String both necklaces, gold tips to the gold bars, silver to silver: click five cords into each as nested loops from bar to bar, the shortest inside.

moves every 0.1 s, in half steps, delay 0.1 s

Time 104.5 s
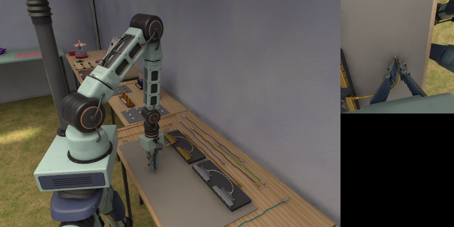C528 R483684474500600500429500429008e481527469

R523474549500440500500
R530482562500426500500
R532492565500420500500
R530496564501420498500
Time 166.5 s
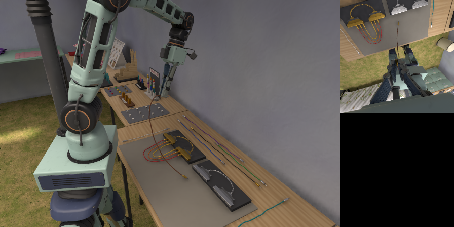C528 R491596474474593473548488413008e464499427

R429580561504500484500
R437582573511500483500
R450578579517498483500
R460580586521498484500
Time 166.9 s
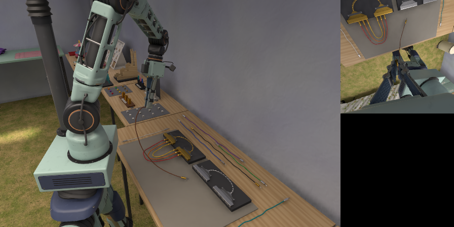C528 R475616491488597477548485413008e467502435

R474580588524500486500
R485584593526502486500
R499584591526500488500
R512586590522500491500
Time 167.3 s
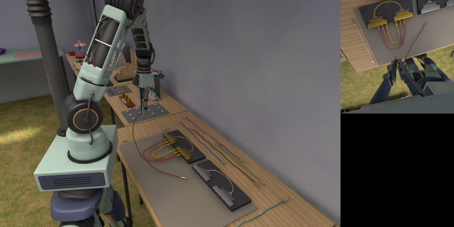C528 R470632508497600491547493412008e472508448

R526592586515500495500e543562573
R535598579510500497500
R537608562
R533614548
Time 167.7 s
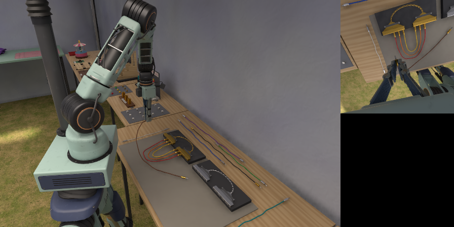C528 R475653525499600499547500412008e481524465

R528612534
R525604524
R520574514
R514544507e508534518
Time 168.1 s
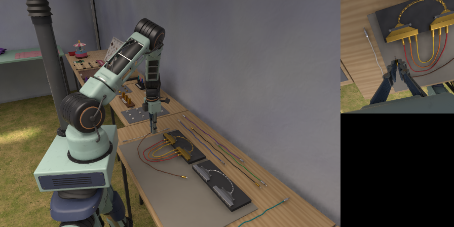C528 R480678532499600500547500412008e485540477

R509518503e506516507
Re504506501
R504500499
hold
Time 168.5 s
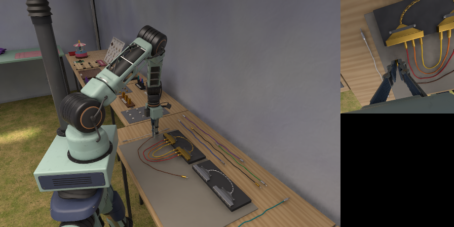C528 R481680533500600500547500412008e486542478

hold
hold
R510504497
R521510495
R529514496
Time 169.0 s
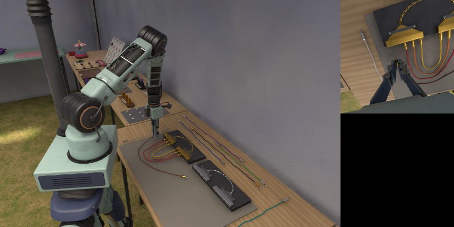C528 R483681532500600500547500412008e487543477

R533514497
R529508502
R521502506
R518500509
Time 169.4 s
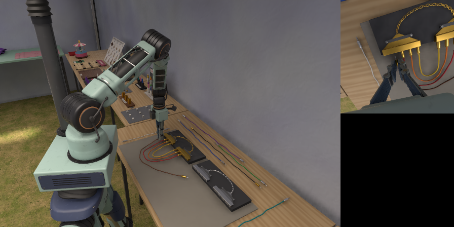C528 R490683532500600500547500412008e490546476

R518500509
R521500512501500496500
R523498513502500494500
R525498513
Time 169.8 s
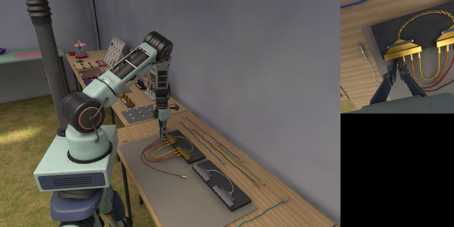C528 R492683534500600500547500412008e491547477

R529498515505502493500
R523498513
R521498512504500495500
R509498505503500499500
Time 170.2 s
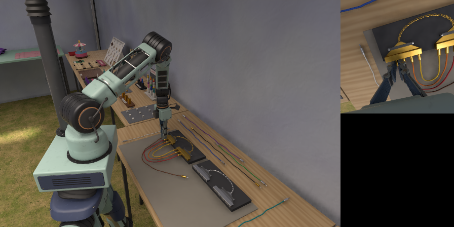C528 R493683534501600500546500411008e491548477

R498498499500500500500
R496498499500500500500
hold
hold
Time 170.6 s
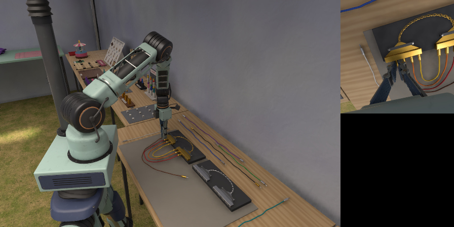C528 R493683534501600500546500411008e491547477

R497498497499500502510
R497498497499500502505
hold
R500500500
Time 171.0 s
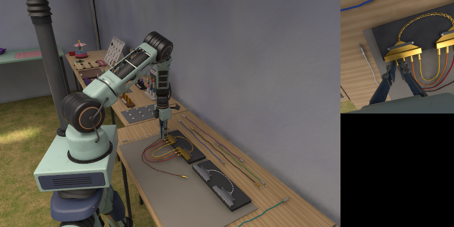C528 R493683534500600500546500411013e491547476

R500492500
R500476500
R509462482500506500503
R520452452500516500500e508450454
